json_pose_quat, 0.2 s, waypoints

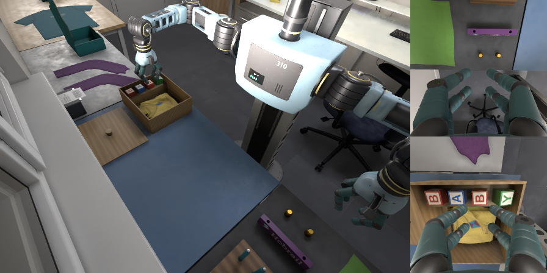R 305 -465 124, 1 1 -100, -100 9 -1, 36, tips 19 -26 131, 19 26 131, -19 25 131, -19 -25 131. L 348 406 222, 1 0 -100, -11 -99 0, 26, tips 19 21 131, 19 -21 131, -19 -21 131, -19 21 131. Base. Camera 741 259 716, -48 -41 -78, -69 73 4
{"right": {"position": [0.305, -0.465, 0.124], "rotation": [0.008, -0.674, 0.738, 0.003], "gripper": 0.036, "thumb": [0.019, -0.026, 0.131], "index": [0.019, 0.026, 0.131], "middle": [-0.019, 0.025, 0.131], "ring": [-0.019, -0.025, 0.131]}, "left": {"position": [0.348, 0.406, 0.222], "rotation": [0.001, 0.998, -0.056, 0.004], "gripper": 0.026, "thumb": [0.019, 0.021, 0.131], "index": [0.019, -0.021, 0.131], "middle": [-0.019, -0.021, 0.131], "ring": [-0.019, 0.021, 0.131]}, "base": [0.000, 0.000, 0.000]}

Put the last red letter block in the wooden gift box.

{"right": {"position": [0.302, -0.465, 0.124], "gripper": 0.074, "thumb": [0.019, -0.049, 0.130], "index": [0.019, 0.050, 0.131], "middle": [-0.019, 0.049, 0.131], "ring": [-0.019, -0.049, 0.131]}, "left": {"thumb": [0.019, 0.020, 0.131], "index": [0.019, -0.021, 0.132], "middle": [-0.019, -0.021, 0.132]}}
